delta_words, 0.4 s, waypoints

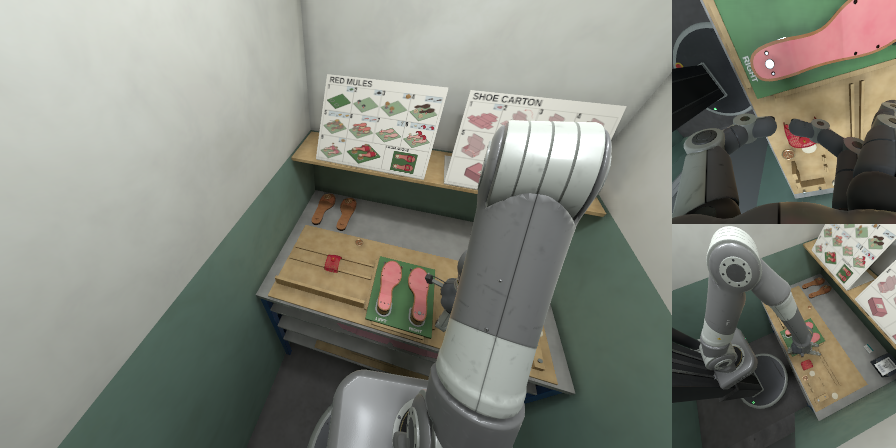R 353 802 344, 0 100 0, 60 0 80, 14, tips 0 -21 157, 30 123 159, 0 16 157, -30 123 158. Base. Camera 1710, 0 73 68, 100 0 0

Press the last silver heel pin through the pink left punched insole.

R right 153 down 6 near 60 tipaway 0 open 3t500500501i500502498m500503503r500501499
